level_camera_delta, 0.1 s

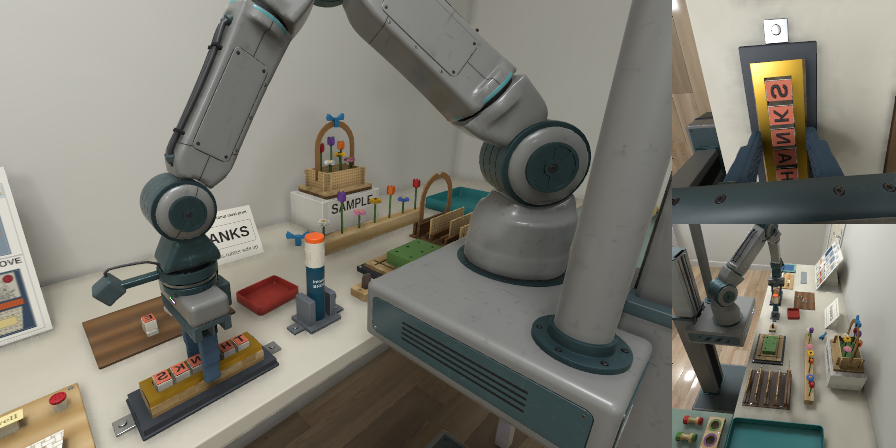R -184 345 398, 0 100 0, -68 0 73, 43. Base. Camera 385, 0 34 94, 100 0 0

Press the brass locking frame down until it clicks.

R500501500500500500519 B500500500
